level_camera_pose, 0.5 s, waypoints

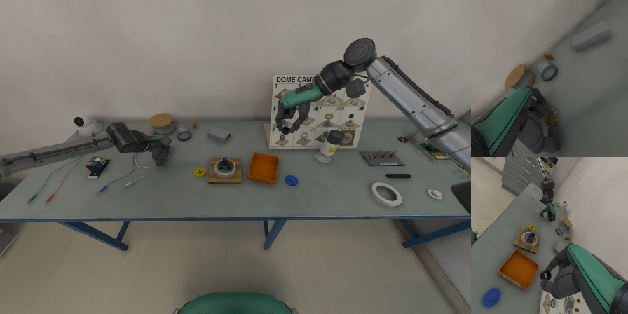R 156 295 390, -1 100 0, -97 -1 25, 8, tips 15 31 125, 15 62 126, 7 45 63, -10 42 56, -22 41 51. L -281 466 424, 0 100 1, -2 1 -100, 24, tips 16 -20 107, 16 -74 107, 6 -44 74, -10 -40 66, -21 -39 60. Base. Head 0 32. Camera 1176, 0 74 68, 100 0 0
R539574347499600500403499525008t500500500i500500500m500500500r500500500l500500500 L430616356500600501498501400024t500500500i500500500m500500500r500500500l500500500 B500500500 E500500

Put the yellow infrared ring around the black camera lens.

R539574347499600500403499525000t501512497i502489497 L430618356500600501498501400024
